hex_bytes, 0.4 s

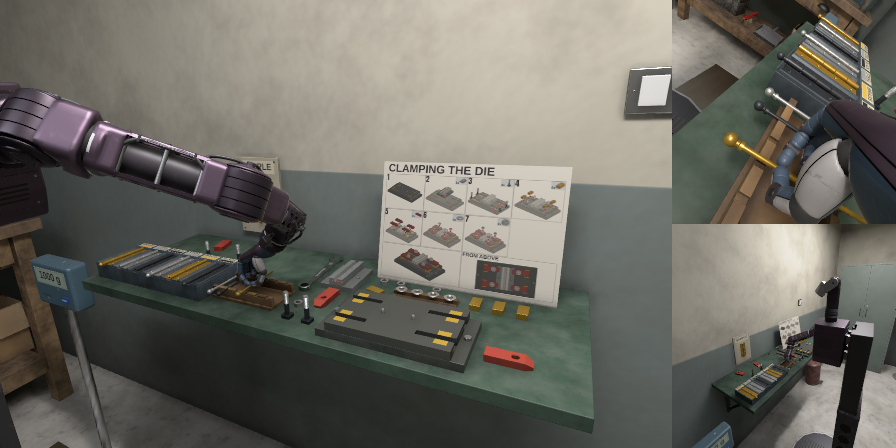R -227 433 928, -9 98 -17, -88 0 48, 0, tips 15 32 91, 16 44 92, 5 37 58, -8 35 52, -18 33 47. Base. Camera 469, -1 29 96, 100 5 0

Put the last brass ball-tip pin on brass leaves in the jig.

9849CF6DB800800800FFF800800800800800800800800800800800800800800800800800800
